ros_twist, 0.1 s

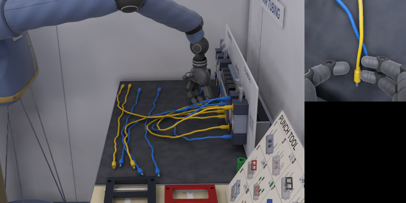R 883 23 7, 4 2 -100, -51 86 0, 21, tips 0 -22 159, 15 20 160, -15 21 160. Base. Camera 774 -1791 821, -5 91 -40, 100 4 -3

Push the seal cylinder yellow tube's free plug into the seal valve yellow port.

twist: {linear: {x: -0.011, y: 0.018, z: -0.018}, angular: {x: 0.00, y: 0.00, z: 0.00}}
gripper: {position: 0.021}
thumb: {thumb_x: 0.000, thumb_y: 0.000, thumb_z: 0.000}
index: {index_x: 0.000, index_y: 0.000, index_z: 0.000}
middle: {middle_x: 0.000, middle_y: 0.000, middle_z: 0.000}
cmd_vel: {linear: {x: 0.000, y: 0.000}, angular: {z: 0.00}}
